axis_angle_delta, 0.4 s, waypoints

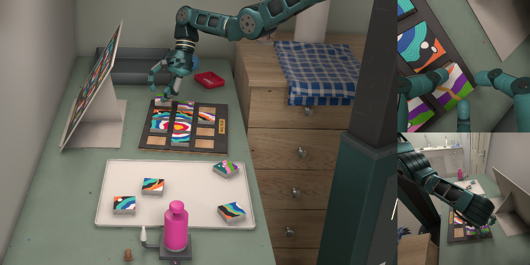R 578 214 65, 28 38 -88, 96 -16 24, 42, tips 0 -31 153, 21 12 151, -28 16 152. Base. Camera -825 1038 850, 71 -50 -50, -55 -83 5

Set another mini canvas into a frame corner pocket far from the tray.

position: -0.1 -0.1 -1.7; rotation: -0.13 0.80 -0.59 0.1; gripper: 2.7; thumb: 0.0 0.5 -0.2; index: 0.0 0.0 0.0; middle: 0.6 -0.4 -0.2
base: 0.0 0.0 0.0
